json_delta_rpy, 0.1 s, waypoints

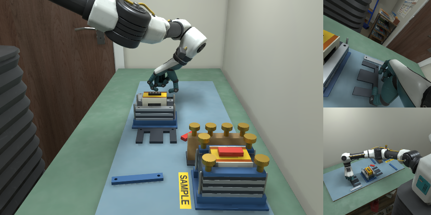R 301 -559 42, -7 2 -100, 29 96 0, 25, tips 16 19 106, 16 75 108, 6 43 74, -10 41 66, -22 39 59. Base. Camera -614 -587 398, 91 3 -41, 3 -100 -1

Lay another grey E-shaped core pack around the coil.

{"arm": {"position": {"x": -14.2, "y": 13.9, "z": -7.0}, "rotation": {"roll": 0.3, "pitch": 0.5, "yaw": 12.0}, "grip": 0.27, "thumb": {"thumb_x": 0.4, "thumb_y": -0.9, "thumb_z": 0.9}, "index": {"index_x": -0.2, "index_y": 0.7, "index_z": 0.1}, "middle": {"middle_x": 0.0, "middle_y": 0.0, "middle_z": 0.1}, "little": {"little_x": 0.2, "little_y": -0.1, "little_z": -0.1}}, "base": {"forward": -0.3, "left": -0.1, "turn_left": 0.0}}
